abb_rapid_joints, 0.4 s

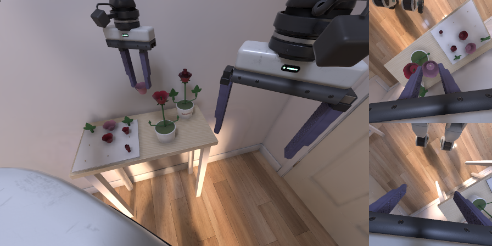R joints 114 13 -82 94 -66 100 -95, 372 0 300, 0 0 -100, 0 100 0, 128. L joints -37 130 42 86 121 -90 37, 474 375 281, 0 1 -100, -26 96 1, 43. Torso joints 355. Base. Camera 143 37 521, 64 33 -69, 45 -89 0
T_ROB_R: MoveAbsJ [113.5,12.9,-82.3,94.4,-65.8,100.4,-94.6], vmax, fine, tool0;
T_ROB_R: g_MoveTo 128.0;
T_ROB_L: MoveAbsJ [-37.1,130.4,41.7,85.5,120.9,-89.8,37.0], vmax, fine, tool0;
T_ROB_L: g_MoveTo 43.2;
Set_torso [355.5];
Set_base [0.0,0.0,0.0];

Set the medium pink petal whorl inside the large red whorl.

T_ROB_L: MoveAbsJ [-42.8,139.1,44.5,80.6,124.7,-86.6,39.9], vmax, fine, tool0;
T_ROB_L: g_MoveTo 37.3;
